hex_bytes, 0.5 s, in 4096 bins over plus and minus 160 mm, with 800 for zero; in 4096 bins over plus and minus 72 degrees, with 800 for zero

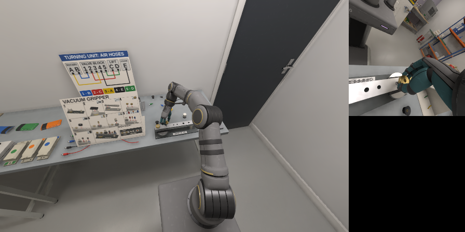R -49 561 483, 0 100 0, -58 0 -81, 21, tips 13 22 104, 18 55 105, 3 56 105. Base. Camera 1518, 0 72 69, 100 0 0

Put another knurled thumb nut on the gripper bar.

8018008118008017F3EBD800800800800800800800800800800800800
